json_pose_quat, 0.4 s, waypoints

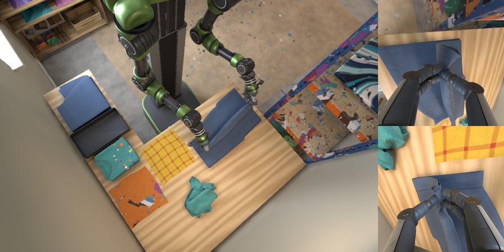R 522 -134 84, 31 3 -95, -95 1 -31, 2, tips 0 -11 146, 12 7 146, -12 7 147. L 446 254 143, 31 2 -95, 94 -12 31, 0, tips 0 8 144, 12 -4 146, -12 -4 145. Base. Camera 652 -438 1399, -21 22 -95, 56 83 7
{"right": {"position": [0.522, -0.134, 0.084], "rotation": [0.122, -0.694, 0.702, -0.103], "gripper": 0.002, "thumb": [0.000, -0.011, 0.146], "index": [0.012, 0.007, 0.146], "middle": [-0.012, 0.007, 0.147]}, "left": {"position": [0.446, 0.254, 0.143], "rotation": [0.097, 0.737, 0.656, 0.127], "gripper": 0.000, "thumb": [0.000, 0.008, 0.144], "index": [0.012, -0.004, 0.146], "middle": [-0.012, -0.004, 0.145]}, "base": [0.000, 0.000, 0.000]}

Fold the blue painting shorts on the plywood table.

{"right": {"position": [0.512, -0.135, 0.066], "rotation": [0.147, -0.698, 0.689, -0.129], "gripper": 0.000, "thumb": [0.000, 0.016, 0.130], "index": [0.012, -0.013, 0.136], "middle": [-0.012, -0.014, 0.136]}, "left": {"position": [0.404, 0.254, 0.097], "rotation": [0.117, 0.724, 0.664, 0.150], "thumb": [0.000, -0.015, 0.130], "index": [0.012, 0.014, 0.136], "middle": [-0.012, 0.013, 0.136]}}
